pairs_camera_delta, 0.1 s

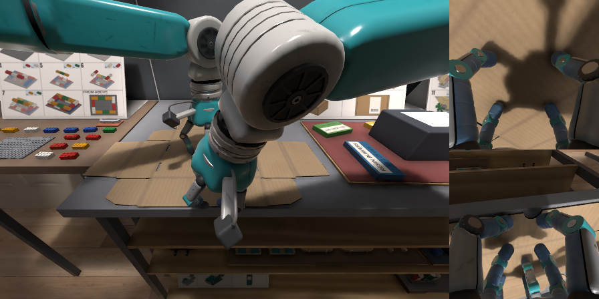R -22 68 281, -25 60 76, -66 -68 32, 38, tips 0 -25 122, 27 0 123, 0 27 123, -27 0 123. L -34 -3 395, 1 81 58, -100 4 -4, 80, tips 0 47 123, 46 0 123, 0 -47 123, -46 0 123. Base. Head 0 36. Camera 241, 0 -82 -58

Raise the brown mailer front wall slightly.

R: position x=+0 y=+2 z=+5 rotation rx=-0.1 ry=+0.0 rz=+0.2 grip=+2 thumb thumb_x=+0 thumb_y=-2 thumb_z=+1 index index_x=+0 index_y=+0 index_z=+0 middle middle_x=+0 middle_y=+1 middle_z=+0 ring ring_x=-1 ring_y=+0 ring_z=+0 | L: position x=+0 y=+17 z=+11 rotation rx=-0.1 ry=-0.3 rz=+0.2 grip=-1 thumb thumb_x=+0 thumb_y=-1 thumb_z=+0 index index_x=+4 index_y=+0 index_z=+2 middle middle_x=+0 middle_y=+0 middle_z=+0 ring ring_x=-11 ring_y=+0 ring_z=+0 | base forward=+0 left=+0 turn_left=+0.0 | head pan=+0.1 tilt=-0.1
